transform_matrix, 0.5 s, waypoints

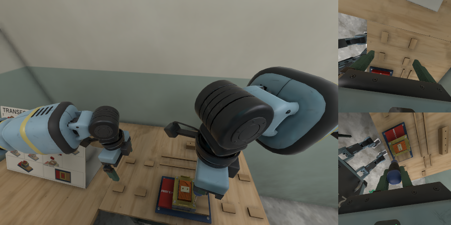R 307 -79 257, 0 0 -100, 95 -30 0, 29. L 426 175 132, 0 0 -100, 99 -15 0, 106. Head 0 38. Camera 181 0 564, 79 0 -62, 0 -100 0
right matrix: 0.300 0.954 -0.001 0.307 0.954 -0.300 -0.003 -0.079 -0.003 0.000 -1.000 0.257; gripper: 0.029
left matrix: 0.154 0.988 0.004 0.426 0.988 -0.154 0.005 0.175 0.005 0.004 -1.000 0.132; gripper: 0.106
head: 0.000 0.665

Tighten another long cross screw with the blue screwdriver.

right matrix: 0.633 0.774 -0.006 0.307 0.774 -0.633 -0.011 -0.080 -0.012 0.003 -1.000 0.241; gripper: 0.000
left matrix: 0.154 0.988 0.004 0.426 0.988 -0.154 0.005 0.175 0.006 0.003 -1.000 0.131
